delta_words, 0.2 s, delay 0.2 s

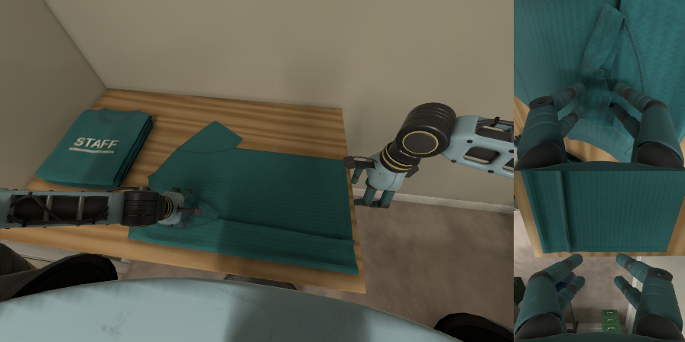R 272 464 228, 0 100 0, 14 1 99, 44, tips 19 -30 131, 19 30 131, -19 30 131, -19 -30 131. L -225 593 235, 5 93 37, -13 38 -92, 40, tips 19 28 131, 19 -28 131, -19 -28 131, -19 28 131. Base. Head 8 58. Camera 1425, 0 85 53, 100 0 0

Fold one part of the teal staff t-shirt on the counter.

R right 0 open 1t500500500i500500500m500500500r500500500 L right 2 away 15 tipaway 1t500500500i500500500m500500500r500500500 B500500500 E501500
